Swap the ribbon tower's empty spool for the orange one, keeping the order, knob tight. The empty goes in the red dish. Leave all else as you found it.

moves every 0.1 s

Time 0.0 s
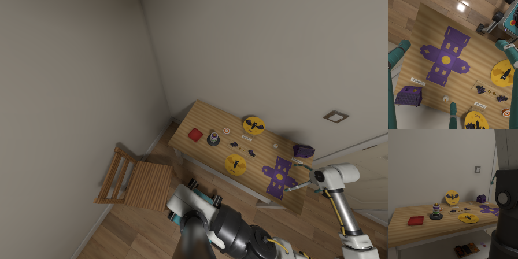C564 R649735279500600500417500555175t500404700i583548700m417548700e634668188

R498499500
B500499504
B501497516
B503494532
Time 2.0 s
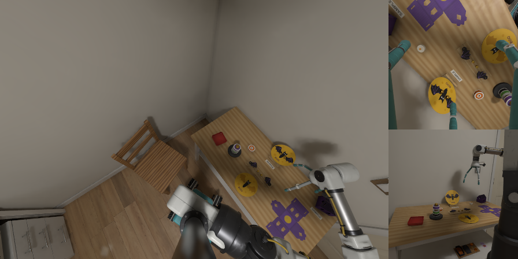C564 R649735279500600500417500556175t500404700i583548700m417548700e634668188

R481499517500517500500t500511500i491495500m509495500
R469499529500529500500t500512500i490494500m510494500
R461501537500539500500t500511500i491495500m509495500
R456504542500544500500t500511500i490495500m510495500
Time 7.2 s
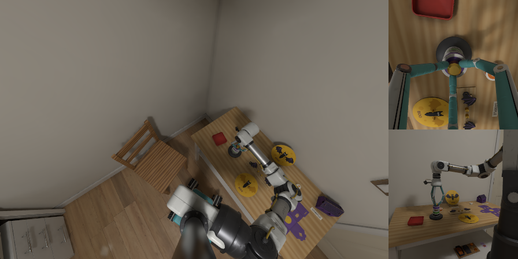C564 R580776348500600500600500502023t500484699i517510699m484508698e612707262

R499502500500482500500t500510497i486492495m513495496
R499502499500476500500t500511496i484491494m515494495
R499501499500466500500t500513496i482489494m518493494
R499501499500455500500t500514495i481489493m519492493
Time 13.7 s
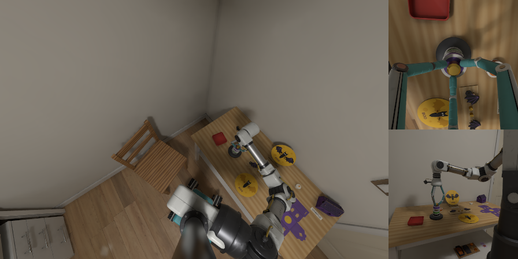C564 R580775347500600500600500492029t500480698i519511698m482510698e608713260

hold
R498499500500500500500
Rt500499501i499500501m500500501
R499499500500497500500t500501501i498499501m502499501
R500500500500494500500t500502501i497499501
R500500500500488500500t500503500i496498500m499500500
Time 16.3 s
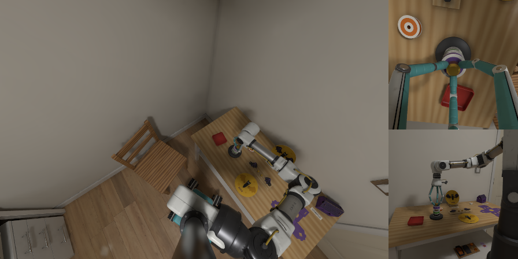C564 R581776347500600500405500469022t500483698i515509699m484509699e621686267

R499498501500437500500e504485503
R499497500501437500500
R498497500501437500500
R498498500500437500500
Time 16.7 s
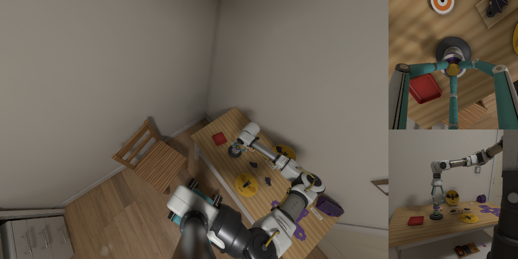C564 R581776347500600500455500411022t500483698i515509699m484509699e622681268

R498498501500439500500m512491495
R498498501500445500500
R498497500500455500500e501489503
R498497500501472500500
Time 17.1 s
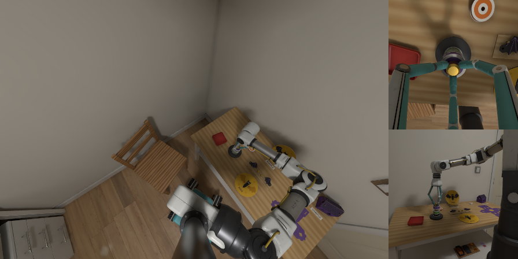C564 R581776347500600500522500403022t500483698i514510699m484509699e622678270

R498498500501487500500
Rt500505498i493493497m508494497
Rt500507498i492492497m509494496
Rt500508498i490492496m511493496
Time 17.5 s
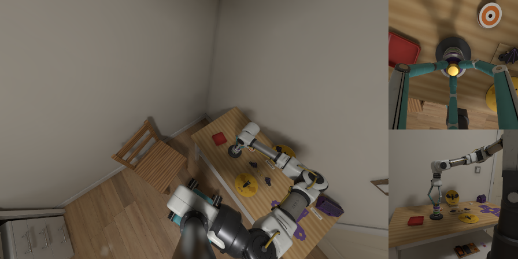C564 R581776347500600500533500406023t500482698i515509699m484509699e622677270

Rt500507498i492494497m509494497
R498498500500501500500t500502499i497498499m503498499
R498498500500505500500t500499500i501500500m499500500
R498498500500520500500t500498500i501500500m499500500
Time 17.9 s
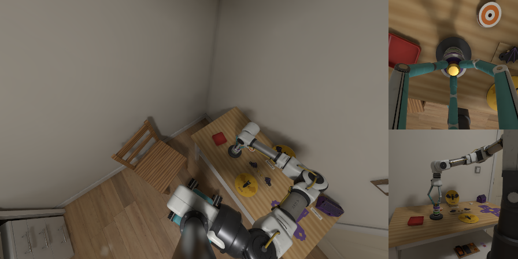C564 R580776348500600500530500405026t500482699i516510699m483510699e622677270

R499498500500537500500t500498500i501500500m498500500
R499499499500551500500t500497500i501501500m498500500
R499499499499558500500t500498500i501501500m498501500
R499499499499561500500e499510497
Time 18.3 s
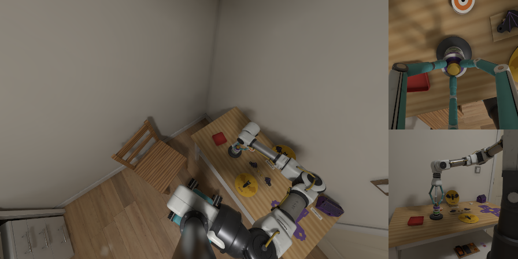C564 R581775348499600500468500405031t500479699i518511700m481511699e622680268

R499499499499562499500
R499499499500561499500t500499500i502501500
R499499499500561499500t500498501
R499499499500561500500m499501500
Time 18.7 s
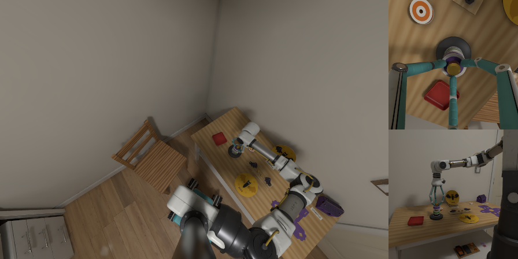C564 R581775347500600500411500454033t500477699i520512700m480511699e621684267

R499499499500562500500i501500500e498512495
R499500499500562500500
R499499500500562500500
R498500499500561500500t500499500
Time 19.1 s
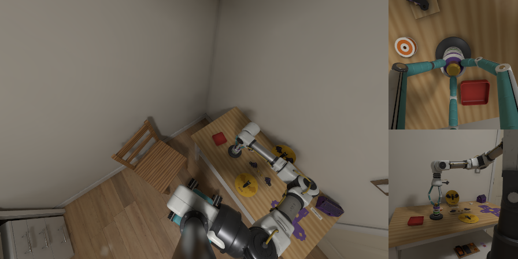C564 R581775347500600500404500529035t500477700i521512700m479512699e620689266

R498499500500561500500e497513496
R498499499500561500500
R498499499500562500500
R498499499500562499500
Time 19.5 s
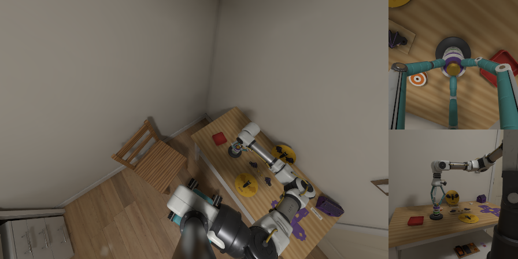C564 R581775347500600500451500587035t500476700i521512700m479512699e619694264

R498499500500562500500
R498499500500561500500e493514497
R499499500500561500500
R499498500500561500500
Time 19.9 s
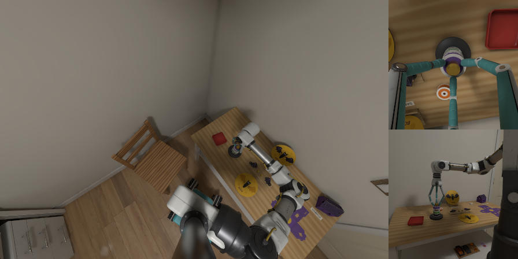C564 R581775347500600500525500597035t500476700i521512700m479512699e616700263

R499499500500562500500
R498499500500562500500e491517497
R498499500500562500500
R498499500500561499500
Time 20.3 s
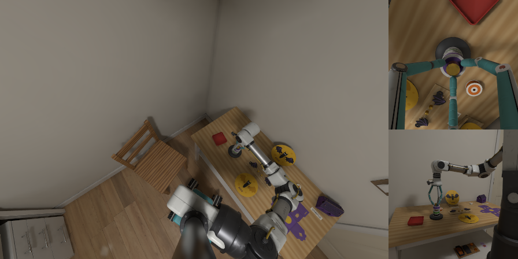C564 R580775347499600500586500552035t500476700i521512700m479512699e613706261

R499499500500560500500
R499499500500554500500e489515498
R499499500500545500500
R499499500500528499500
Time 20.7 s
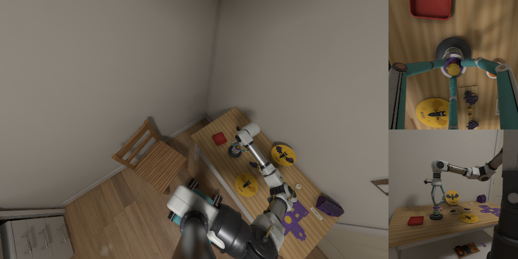C564 R580775348499600500600501490035t500476700i521512700m479512699e609712261

R499499500500513499500
hold
hold
hold
R498499499500497500500t500505500i495497500m504498500
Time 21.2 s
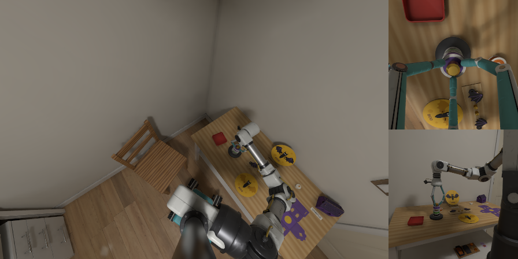C564 R581775348500600500599500484035t500476700i521512700m479512699e608713261

R498498498500494500500
R499498498500488500500t500505500i495497500m504498500
R499499499500481500500t500505500i499499500m504498500
R499499499500465500500t500505500m504498500
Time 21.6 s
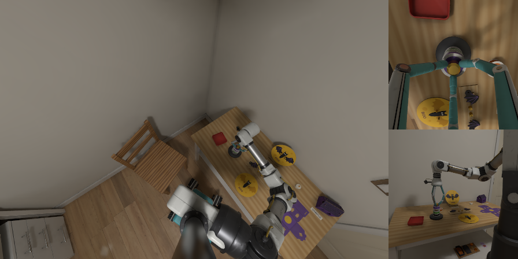C564 R581775347500600500600500497026t500481700i517510700m483510699e609712260

R499499499500450500500t500502500i497498499m501499500e513482502
R499498499500441500500t500505498i491494497m506497498
R499499499500437500500t500509496i486491494m511494495
R499499499500436500500t500511496i484490494m514493495
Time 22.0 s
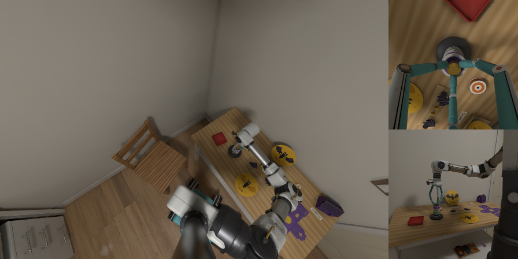C564 R581776347500600500580500560023t500483699i516510700m485509699e613706261

R499498499500436500500
R499497499500437500500e511480504
R499497499500437500500
R499497500500436500500i486490495
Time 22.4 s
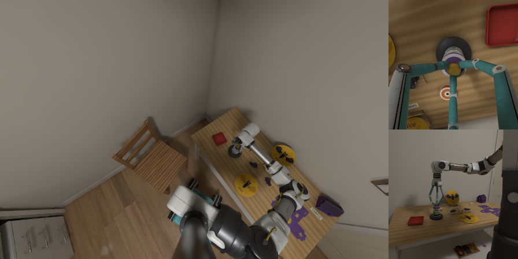C564 R581776347500600500513500599022t500484699i515510699m485509699e617700262

R499497499500436500500
R499498499500436500500
R499498499500436500500e507482505
R499497500500436500500t500509497m515494495
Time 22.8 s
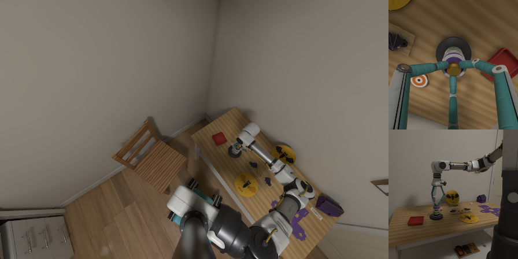C564 R581776347500600500438500578022t500484699i515510700m484509699e619694263

R498497499500436500500
R498497499500436500500
R498498499500436500500
R499498499500436500500e504484505
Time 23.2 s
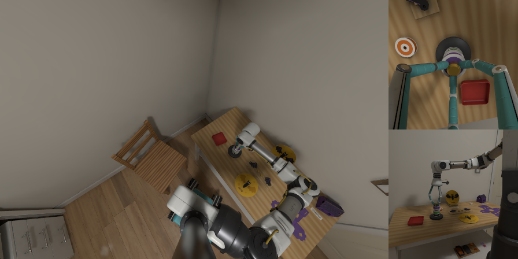C564 R581775347500600500401500510022t500484699i514510700m484509699e621688265

R499498499500437500500
R499497499500437499500
R499497499500436499500
R498498499500436500500
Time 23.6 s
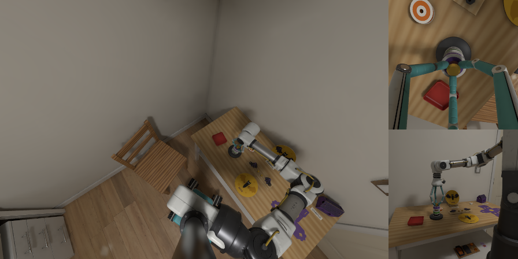C564 R581775347500600500423500436022t500483699i514509700m484508699e622683267

R499498499500436500500
R499498499500436500500i487490495m516496495e502485504
R499497499500438499500
R499498499500445499500
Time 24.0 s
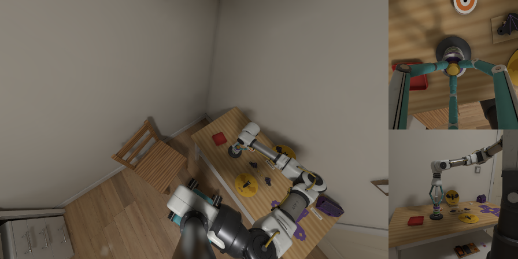C564 R581776347500600500491500400022t500483699i515509700m485509699e622679268

R499498499500455500500
R499498499500471500500
hold
hold
